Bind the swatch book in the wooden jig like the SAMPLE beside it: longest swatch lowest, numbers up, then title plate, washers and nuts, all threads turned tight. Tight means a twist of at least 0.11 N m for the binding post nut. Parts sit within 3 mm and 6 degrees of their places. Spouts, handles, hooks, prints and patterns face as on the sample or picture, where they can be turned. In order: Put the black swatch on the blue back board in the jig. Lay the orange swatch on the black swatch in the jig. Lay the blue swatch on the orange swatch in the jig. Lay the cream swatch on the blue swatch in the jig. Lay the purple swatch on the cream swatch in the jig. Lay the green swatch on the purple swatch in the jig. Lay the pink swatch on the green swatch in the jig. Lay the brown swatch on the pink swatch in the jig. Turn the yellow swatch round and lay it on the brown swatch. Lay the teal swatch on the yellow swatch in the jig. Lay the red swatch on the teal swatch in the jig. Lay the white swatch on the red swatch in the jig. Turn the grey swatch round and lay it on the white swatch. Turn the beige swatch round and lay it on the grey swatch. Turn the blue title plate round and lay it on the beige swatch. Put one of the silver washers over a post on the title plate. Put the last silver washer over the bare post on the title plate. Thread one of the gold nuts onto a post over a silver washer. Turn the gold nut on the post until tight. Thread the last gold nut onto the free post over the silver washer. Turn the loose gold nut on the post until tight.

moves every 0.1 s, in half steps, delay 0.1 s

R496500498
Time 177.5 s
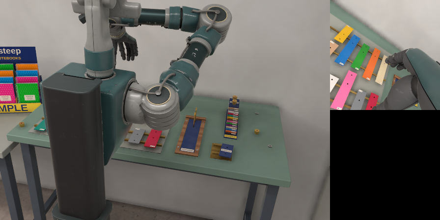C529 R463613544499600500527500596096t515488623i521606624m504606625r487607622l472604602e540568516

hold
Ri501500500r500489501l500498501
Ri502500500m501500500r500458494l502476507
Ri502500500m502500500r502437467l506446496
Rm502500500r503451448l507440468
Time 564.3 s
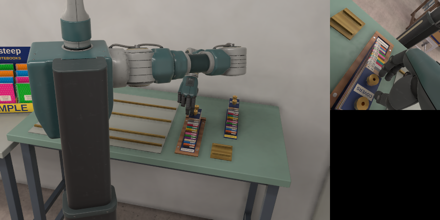C529 R534673568500600499482499402029t515525624i523569625m506569625r490540566l479539560e559598521

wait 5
R497498497
hold
hold
R499500497
R504500500t500502500m500499500
R513498501t501507499i500497500m500497499r500500499l500500499
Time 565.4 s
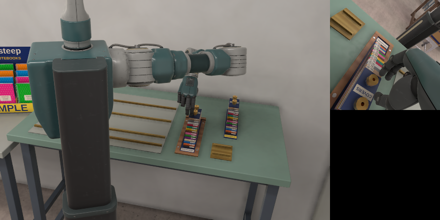C529 R534673568500600499482499402030t515524624i523570625m506569625r490540566l479539560e559598521

R516496498t500501500i500499500m500499500r500501500l500499500
R518496495501504498500t500506499i500497499m500497499r500500499l500500499
R516498494501522498500t500498501i501500500m500501501r500500501l500500501
R513498495502544501500i500500501
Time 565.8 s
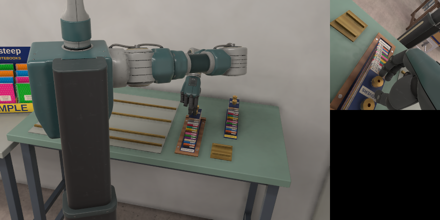C529 R538672568500600500479500402023t515529624i523567625m506567625r490540566l479539559e560598520

R506496496502568501500i500501501
R502496496500586500500
R499496497500594500500t500499500l500500499
R499500497500592500500
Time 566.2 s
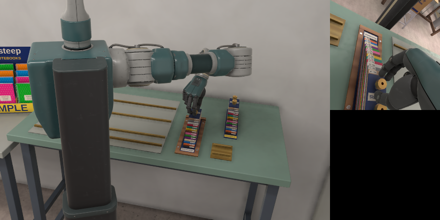C529 R539672568500600500431500427027t515526625i524568626m506568626r490540567l479539560e563595512

R499500497501576503500
R497500497501556503500
R497500497500532500500
hold
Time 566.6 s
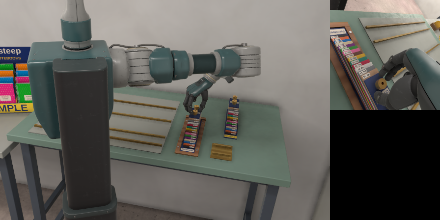C529 R539672567500600499404500472027t515526625i524568626m506568626r490540567l478539559e566592504

hold
R498500499
Rt500503500i500496500m500496500
R499500497t500509500i500494500m500491500
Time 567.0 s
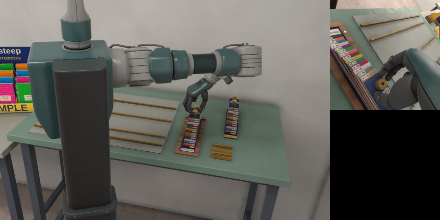C529 R539673568500600500404500472027t515526625i524568626m506568626r490540567l478539559e566592504

Rt500505500i500494500m500494500
Rt500505500i500494500m500494500
Rt500503499i500497499m500497499r500500499
Rt501512496i499494498m499494497r500500497l500500499
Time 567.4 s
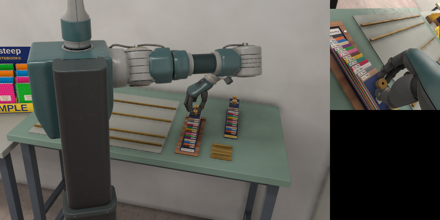C529 R539673568500600500404500472015t515531625i524562626m507561626r490540566l478539559e566592504

Rt502521492i498491496m499491495l501500497
Rt502523491i498489496m499490495r500500497
R498498499500504500500i498488496m500489495r500500497l501501497
R498498499500520500500t503521492r500500497
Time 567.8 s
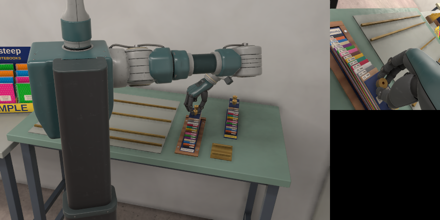C529 R539673568500600499404500473011t515534624i524562625m506560625r490540562l479539556e566592504

R498500499502536501500r500500497l500500498
R499500497502546501500r500500497l500500498
R499500497500544500500t503517494i498489496m499493497l500501498
R499500497500526500500t504514496i498491497m499495498r500501497l500501498
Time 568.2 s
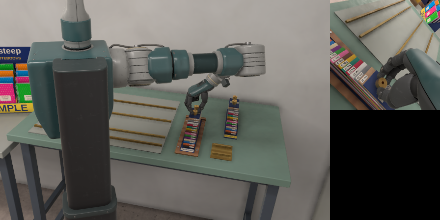C529 R539673568500600500400500503010t513534623i525561625m506559625r490540559l479540553e567589498

R499500497500510500500t505515495m500494497l500501498
Rt506517494i497490497m500493497
Rt507520493i497488496m500492496r499501499l500501499
Rt507521492m500491496
R497500497501510498500r500502499
